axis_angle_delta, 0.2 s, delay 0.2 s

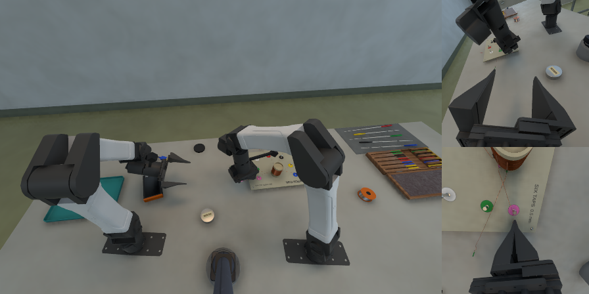R 322 -121 26, -7 -20 -98, -88 -44 16, 0. L 265 146 129, 6 -94 -33, -90 9 -42, 75. Camera -81 3 645, 68 3 -73, 4 -100 0

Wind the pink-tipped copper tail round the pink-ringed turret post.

right position: -1.4 -0.8 -0.1; rotation: 0.78 -0.62 0.08 7.7
left rotation: 0.00 0.23 -0.97 0.1
